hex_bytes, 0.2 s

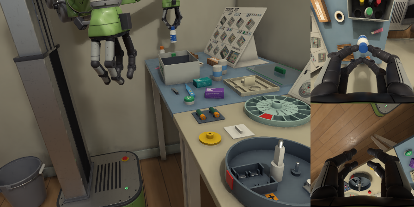R -103 150 509, 0 100 0, 41 0 91, 24, tips 18 -20 147, 18 20 147, -18 20 147, -18 -19 146. L 79 134 1289, -1 100 1, -99 -1 -12, 17, tips 19 18 146, 18 -14 146, -18 -4 147, -18 6 146. Base. Camera 1147, -4 41 91, 99 11 0

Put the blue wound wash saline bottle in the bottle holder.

7FD7FC801800800800CE0800800800800800800800800800800800800A1676E811806808832FB6800800800800800800800800800800800800800800800
